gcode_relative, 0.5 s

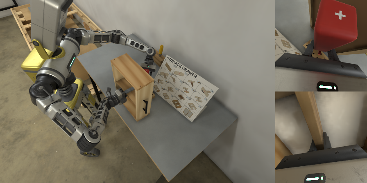R 435 21 190, 75 66 0, 0 0 100, 15. L 515 135 157, -12 -71 -69, -99 17 0, 42. Base. Camera 521 -593 1001, -5 60 -80, 100 8 0

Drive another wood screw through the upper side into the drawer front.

T1 G91 G1 X0.0 Y0.0 Z0.0 A0.0 B0.0 C0.0 S0.0
T2 G91 G1 X0.9 Y-1.1 Z-8.4 A0.5 B0.1 C0.0 S1.4
